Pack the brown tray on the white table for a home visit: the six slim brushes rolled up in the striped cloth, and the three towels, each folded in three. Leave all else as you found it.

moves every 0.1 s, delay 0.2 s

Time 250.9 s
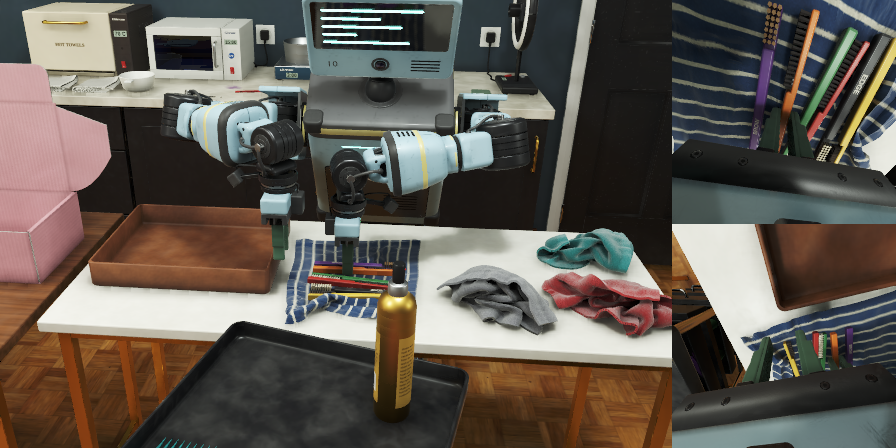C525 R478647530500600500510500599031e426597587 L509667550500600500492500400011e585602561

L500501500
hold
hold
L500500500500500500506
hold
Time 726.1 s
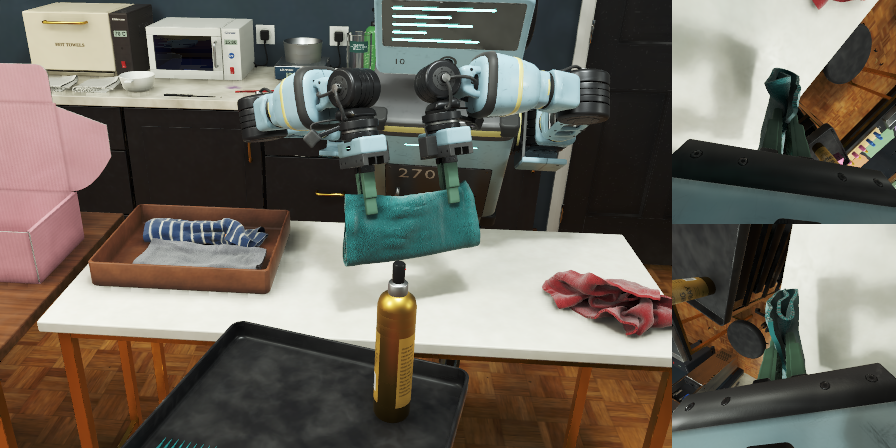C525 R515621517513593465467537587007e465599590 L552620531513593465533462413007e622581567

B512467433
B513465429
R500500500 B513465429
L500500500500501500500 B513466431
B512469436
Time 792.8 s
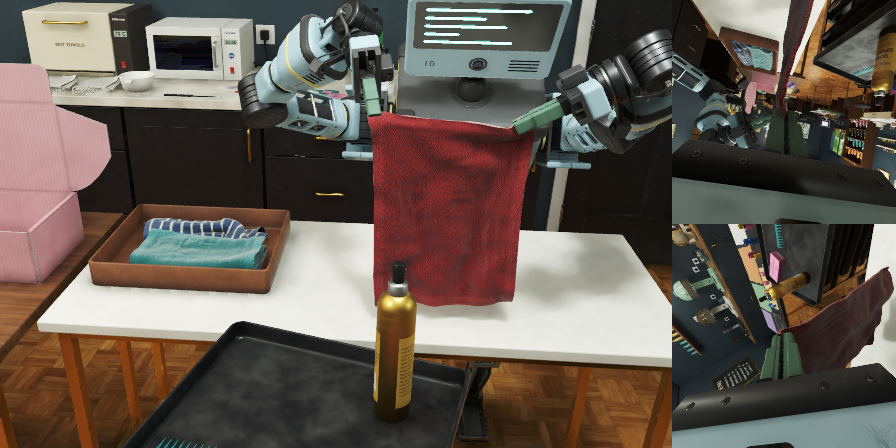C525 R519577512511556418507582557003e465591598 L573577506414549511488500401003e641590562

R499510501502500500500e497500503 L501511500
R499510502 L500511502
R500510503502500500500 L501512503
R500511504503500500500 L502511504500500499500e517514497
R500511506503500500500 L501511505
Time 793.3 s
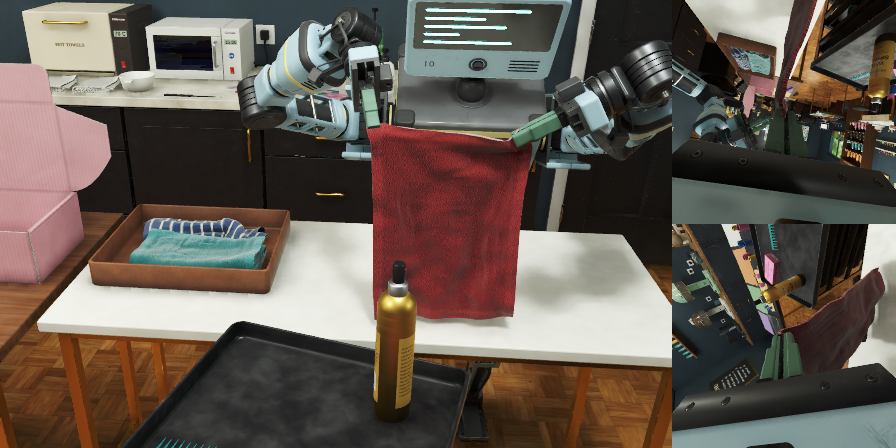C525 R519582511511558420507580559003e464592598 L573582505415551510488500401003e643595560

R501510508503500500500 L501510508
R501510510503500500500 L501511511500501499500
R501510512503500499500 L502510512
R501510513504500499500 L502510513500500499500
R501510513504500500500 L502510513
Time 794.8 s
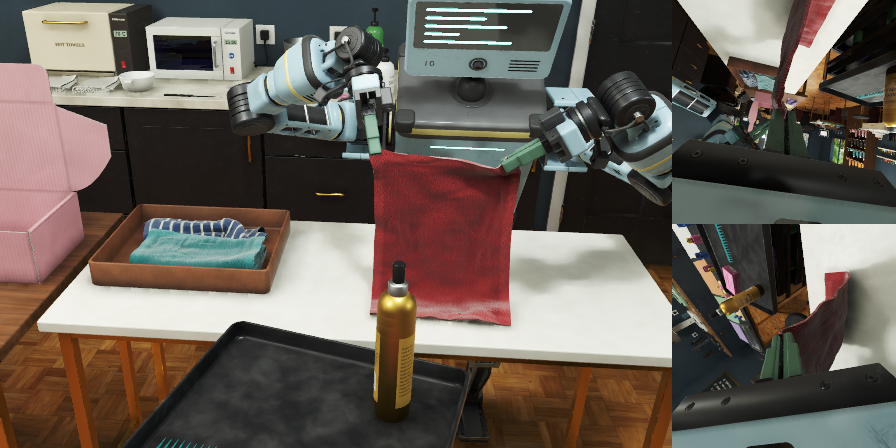C525 R521600531513573433509567574003e457598604 L575599524417556509488500401003e665617559

R502514518506500500500 L502512517
R502513518506501500500 L502512518500501498500
R502513517506500500500 L502513518
R502513517506500500500 L503513517500500499500
R501513518505500500500 L503512517500500499500
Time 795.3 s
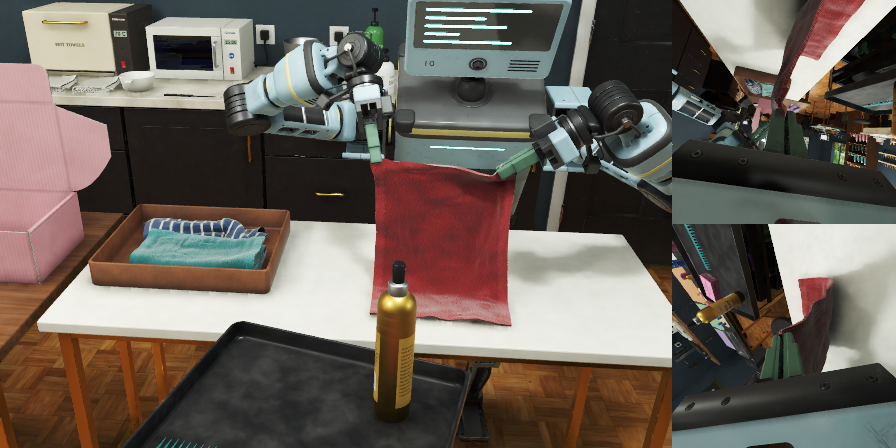C525 R522607540513579441510559580003e455598606 L576606533419558510488500401003e672622561

R502513518505500499500 L502512517500500498500
R502513517506500499500 L502512517
R502513517506500500500 L502513517500501498500
R502513518506500500500 L502513517
R502513518506501500500 L502513518
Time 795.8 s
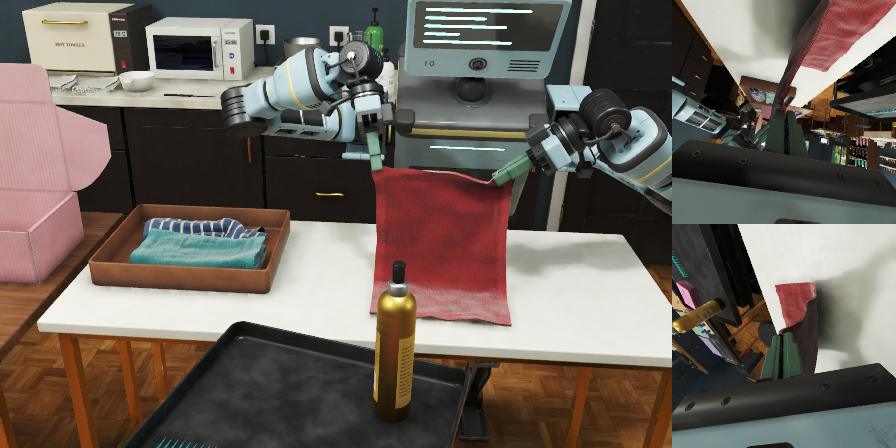C525 R523614550514585449510550586003e453600608 L577613542420560509489500401003e677627563

R502513518506500500500 L502512518500500498500e511503505
R502513518506500500500e495501506 L502512517
R501513518506500499500 L502512517
R502512517505500499500 L503513517500500498500
R502513517505500500500 L502512517
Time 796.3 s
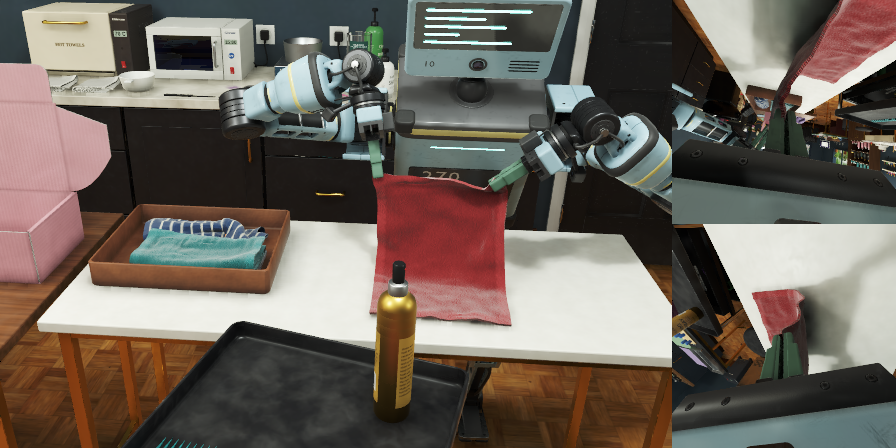C525 R525621559514590458511541591003e452602610 L579620552422562509488500401003e682630565

R502513518506500500500 L502512517
R502513518506500500500 L502513518501501498500
R502512517506500500500 L502513518
R502512518506500500500 L502512517500500498500
R502513518506500500500 L502513517
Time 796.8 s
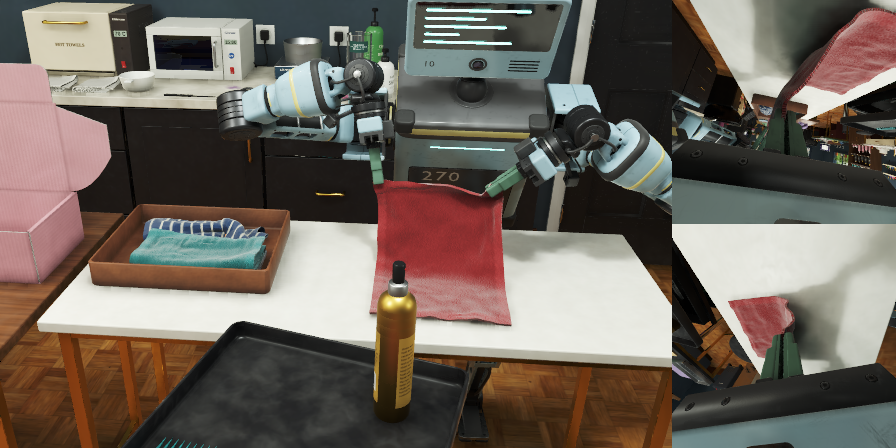C525 R526628569514593467511532594003e450604612 L580627561424564509488500401003e686633568

R502513518506500499500 L502513517500500499500
R501513517506500499500 L502512517500501499500
R501511515505501500500 L502510515500501498500
R502509513504500500500e498498504 L502509513
R501506510503500500500e500497503 L502507509
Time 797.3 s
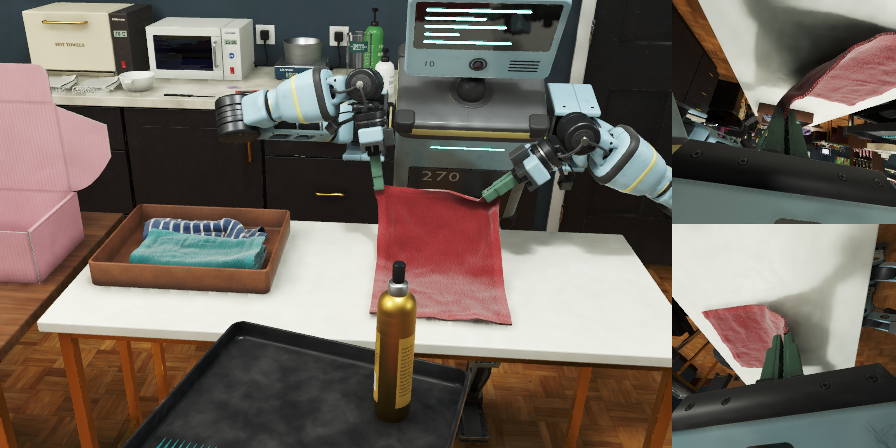C525 R527634578515596476511522597003e449606614 L581634571425566509488500401003e689636570

R500504506502500500500 L501504506
R500502503 L500502503
hold
hold
hold
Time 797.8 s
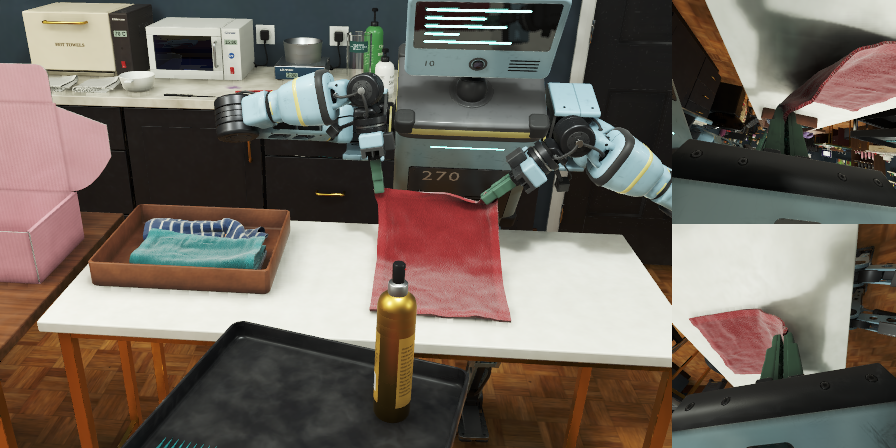C525 R527638583515597481512517598003e448606615 L581637575426567509488500401003e690637571

hold
Le505489501
Le510479502
Le511474503
Le511475504
Le508475504
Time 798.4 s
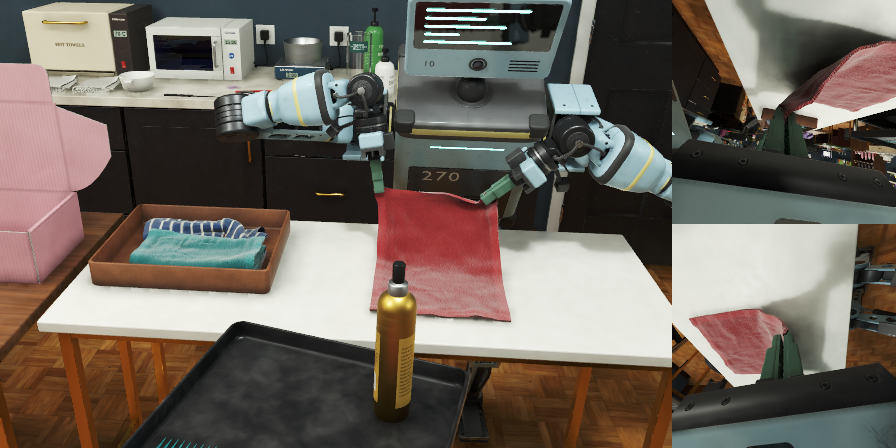C525 R527638583515597481512518598003e448606615 L581637575426567509488500401003e692632572

Le507477504
Le506479504
L501499499
hold
hold
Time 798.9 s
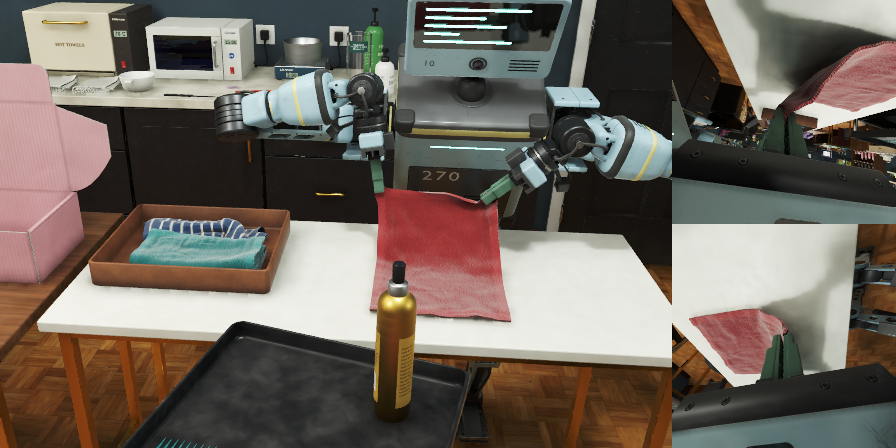C525 R527637583515597481512518598003e448606615 L581637575426567509488500401003e697620574

hold
R500500498 L500501499500499499500
R500501496501500500500 L500501497501499499500
R499502493502500500500 L500502494502499499500
R499502490503500500500 L500503491503498499500
R499503487504500500500 L500503489503497499500
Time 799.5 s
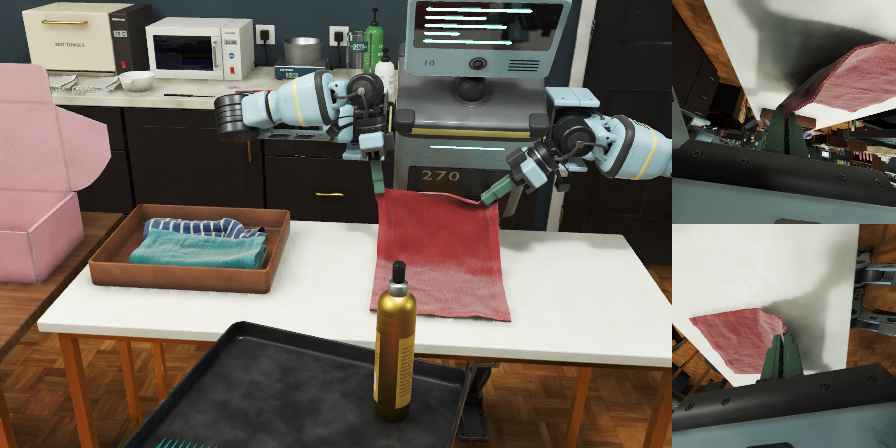C525 R527638582515597481512517598003e448606614 L581637574426567509489501401003e697619574

R499503485504500500500 L500503488503496499500
R499503484503500500500 L500504486504496498500
R500503484503500499500 L500504486504496498500
R499504485504500499500 L500504486505495498500
R499505485505500500500 L500505487505495498500
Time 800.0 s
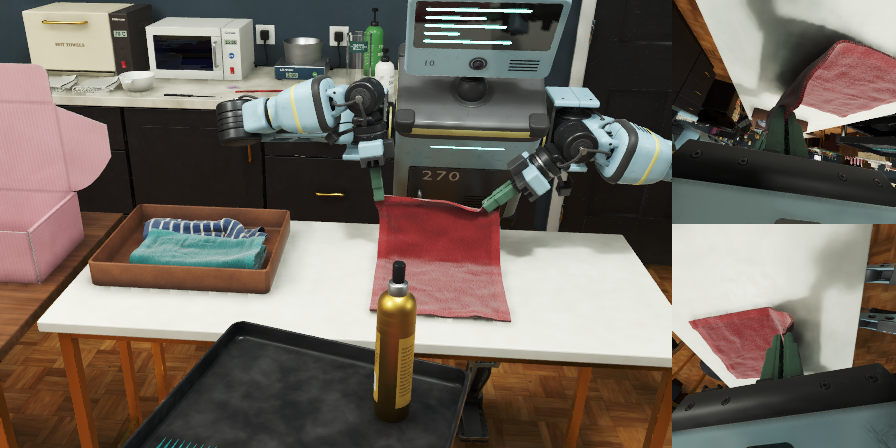C525 R527639575516598487511511599003e450607611 L581639568427568509494507400003e696620573

R499506485505500500500 L500506487506494498500
R499507485505501499500 L500507486507493498500e497498498
R498508485505501499500 L499508486508491498500
R498509485506500500500 L499508487509491497500
R498510486506500500500 L499510487509490497500
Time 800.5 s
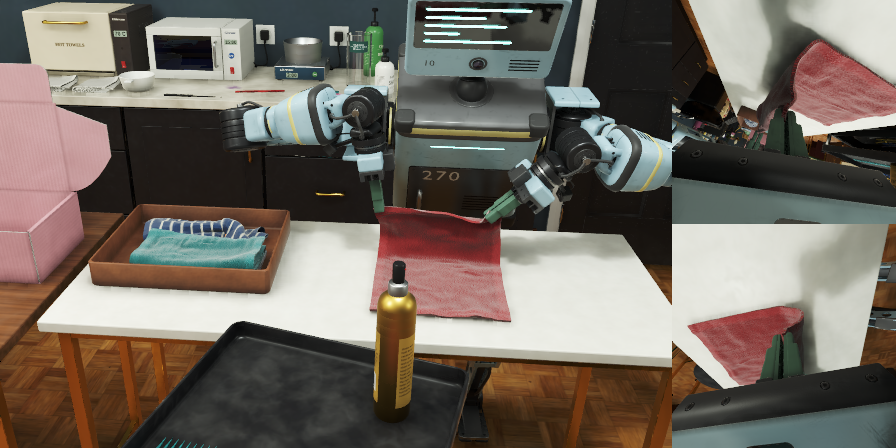C525 R527642567517598496512502599003e453610606 L581642561429570509505518402003e694620571

R498510486505500499500 L499510487509490498500
R498511487505500499500 L499510488509490498500
R499511488506500500500 L499511488510490498500
R499512489506500500500 L499512489510490498500
R499512490506500499500e506502493 L499512490509490498500
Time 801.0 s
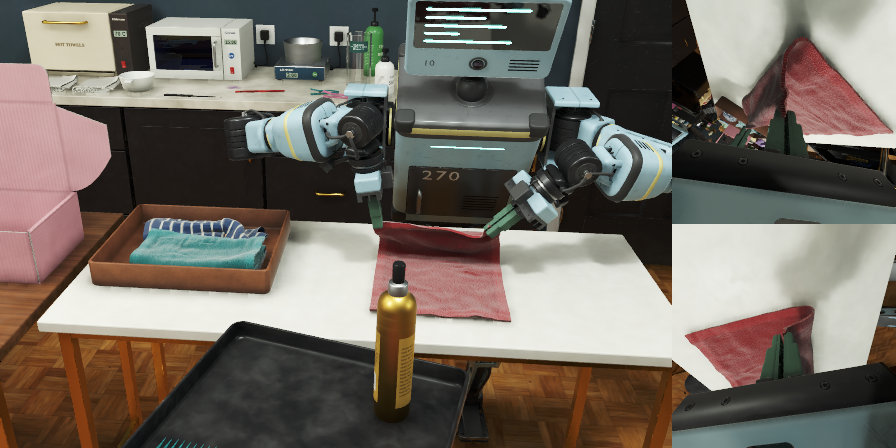C525 R525648559519598506512491599003e456613601 L580647554431572508523533409003e691621570

R499513490505500499500 L499512490509490498500
R499512490505500500500 L499512490509489498500
R498513491506500500500 L500512491510489498500
R499512492506500499500 L500511492510489498500
R499512493506500499500 L499511493509489498500e497499498
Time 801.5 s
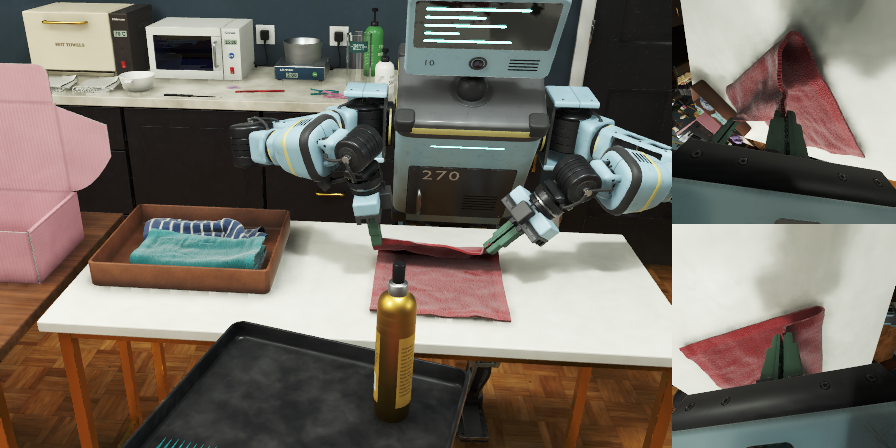C525 R525654554519597517512480597003e459615597 L579654548432573508541547422003e689623569

R499511493505500499500 L499511493509489498500e497499498
R499511494505500500500 L500510494509490498500e499501499
R500510495505500500500 L500510495508491499500e498502499
R500509496504500500500 L500509496507492499500
R499508496504500499500 L500508498506493499500
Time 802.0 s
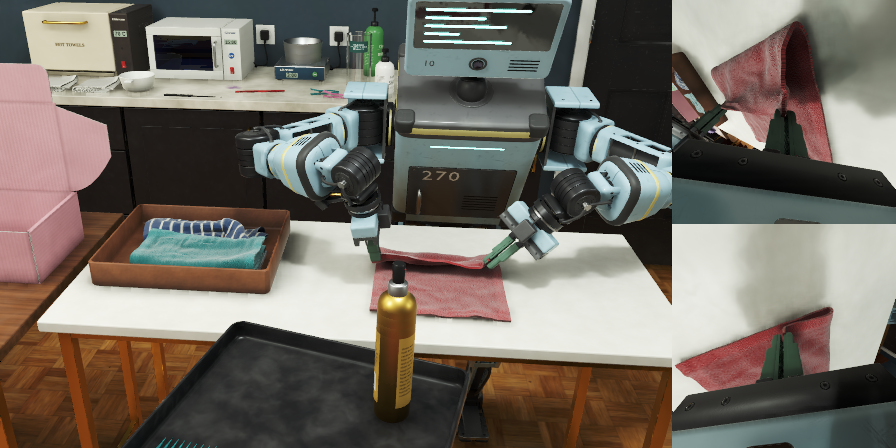C525 R524661550521594527511470595003e463619593 L579659544434574508557557441003e688624568

R499508497503500499500 L500507498505494499500
R500507498503500500500 L500506498504495500500
R500504499 L500504499503497500500
R500502500501500500500 L500503499502498500500
R500501500
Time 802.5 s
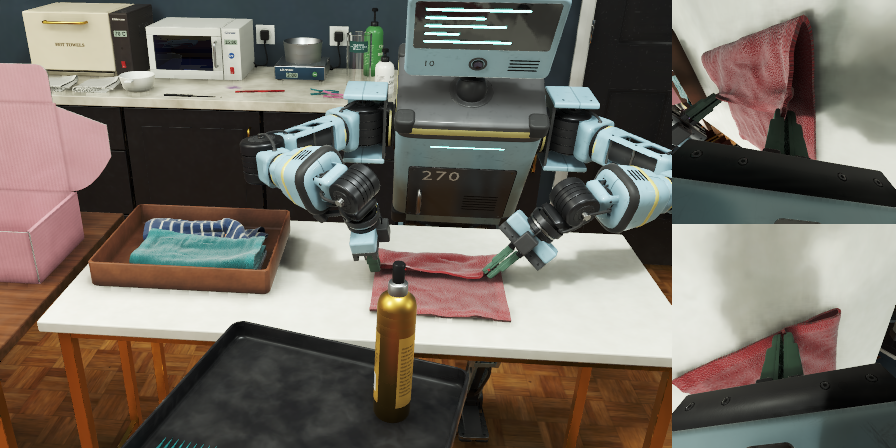C525 R524665548522592534511464592003e465621591 L579664543434574508564562455003e687625567

L500500500501499500500
L500500500
hold
hold
hold
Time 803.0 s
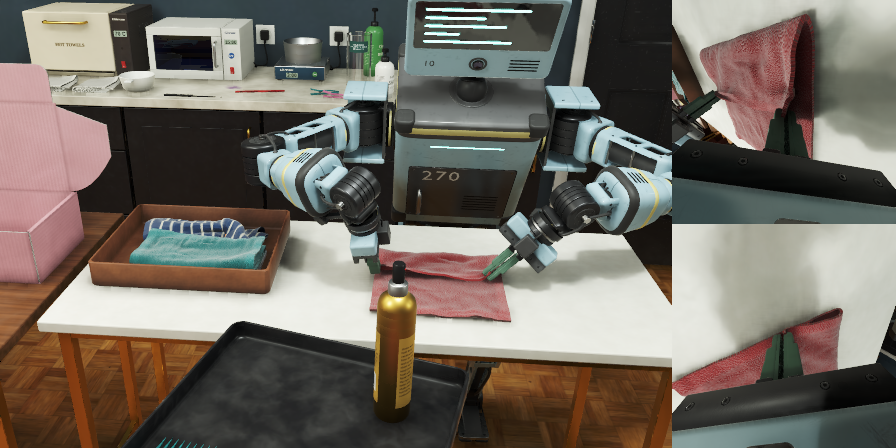C525 R524666548522591534511463592003e466622590 L579664543433574508565563458003e687626567

R500501500 L501500500
R500502499
R500502499499500500510 L502500500500500500510
R499502498497500500508 L501500501500500500508
R499501497496500501510 L500499501500500500507
R500500497494500501500 L499498501
R500500496493500501507 L499498502500500500513
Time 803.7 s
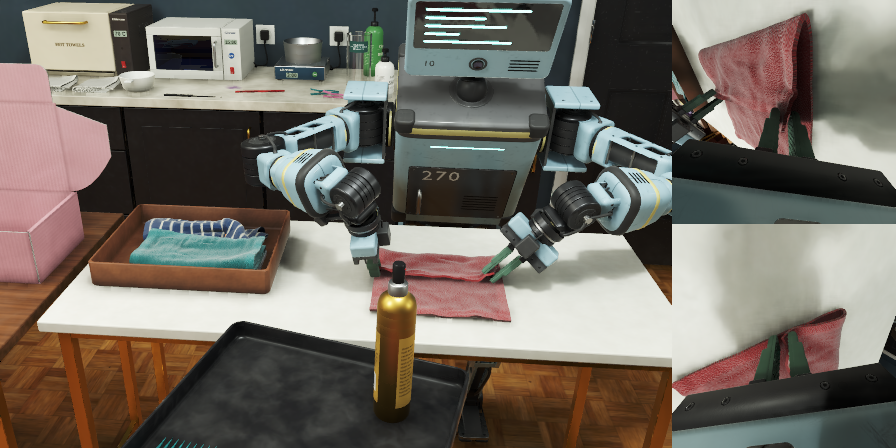C525 R524667548522592532511465593010e465622591 L579664543433574508565563458013e687626568

R499500496493500501500 L498498502
R500499496493500500500 L499497501500500500505
R500498496495500500500 L502497501
R499498497496500501503 L505498501
R500497497497500501500 L508498500
